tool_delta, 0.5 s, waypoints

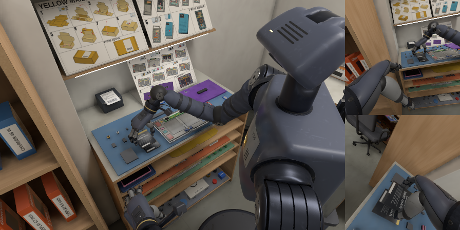R -158 753 708, -1 100 0, -82 -1 -58, 72, tips 15 2 124, 23 90 125, 7 89 125, -10 42 56, -22 42 51. L -93 672 354, 16 83 53, 71 27 -64, 96, tips 15 12 123, 21 -106 124, 4 -106 125, -13 -107 122, -28 -104 102. Camera 817, -2 66 75, 100 4 0

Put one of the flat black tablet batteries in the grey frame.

R490371505501501501485t500508500i500497500m500496500r500500500l501499500 L500500500500500500500
